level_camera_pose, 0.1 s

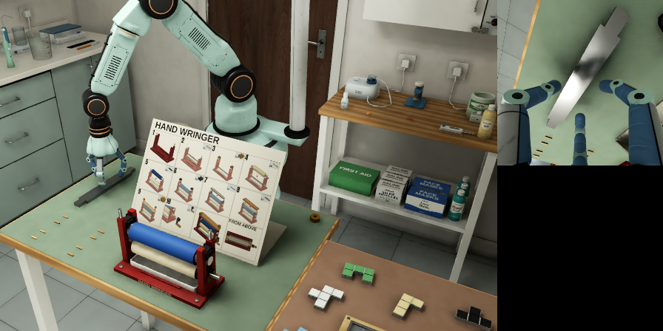R -440 771 1268, 0 100 0, 88 0 -48, 66, tips 0 -41 146, 35 20 147, -36 21 146. Base. Camera 816, 1 50 87, 100 -1 0
R390693567500600500588500452066t500500500i500500500m500500500 B500500500

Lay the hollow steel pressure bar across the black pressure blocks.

Rt500500501
